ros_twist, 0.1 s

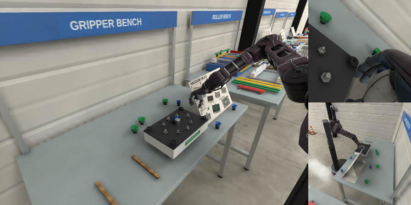R 276 -523 177, 0 0 -100, 60 -80 0, 35, tips 12 15 104, 20 63 106, 5 63 105, -9 33 56, -18 33 50. Base. Camera 556 276 635, -5 -88 -47, -100 7 -3

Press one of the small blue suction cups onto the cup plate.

twist: {linear: {x: 0.119, y: 0.047, z: 0.004}, angular: {x: 0.00, y: 0.00, z: 0.35}}
gripper: {position: 0.036}
thumb: {thumb_x: 0.000, thumb_y: 0.000, thumb_z: 0.000}
index: {index_x: 0.000, index_y: 0.000, index_z: 0.000}
middle: {middle_x: 0.000, middle_y: 0.000, middle_z: 0.000}
ring: {ring_x: 0.000, ring_y: 0.000, ring_z: 0.000}
little: {little_x: 0.000, little_y: 0.000, little_z: 0.000}
cmd_vel: {linear: {x: -0.004, y: -0.001}, angular: {z: 0.01}}
